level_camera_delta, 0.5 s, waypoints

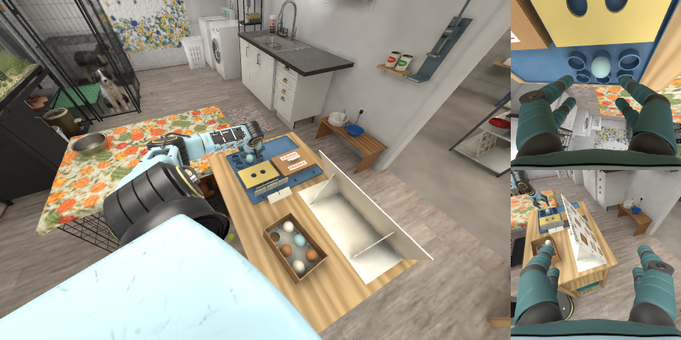R 510 315 -39, -9 49 87, 100 2 9, 112, tips 19 -66 131, 19 66 131, -19 66 131, -19 -66 131. L -22 586 641, -6 87 49, -94 12 -32, 61, tips 18 39 131, 19 -39 131, -19 -39 131, -19 38 131. Base. Head 52 49. Camera 707, 0 75 66, 100 0 0

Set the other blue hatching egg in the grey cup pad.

R500500500 L487508542503516515501t500500500i500500500m500500500r500500500 B500500500
